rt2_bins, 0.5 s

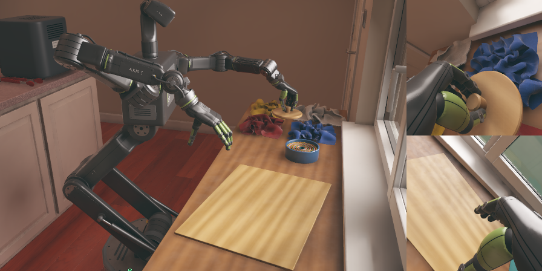R 301 -411 236, 0 0 -100, 100 0 0, 96, tips 15 -12 123, 21 106 124, 4 106 125, -13 107 122, -28 104 102. L 595 292 125, 0 -1 -100, -93 -36 0, 20, tips 15 -29 124, 21 -64 126, 4 -65 125, -12 -58 122, -28 -60 110. Base. Camera 428 -1537 728, -12 92 -38, 99 13 -1

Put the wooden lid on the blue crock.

0 128 127 128 128 128 128 0 128 128 128 128 128 128 128 128 128 128 128 128 128 128 128 147 35 127 129 129 94 240 128 128 128 128 128 128 128 128 128 128 128 128 128 128 128 128 128 128
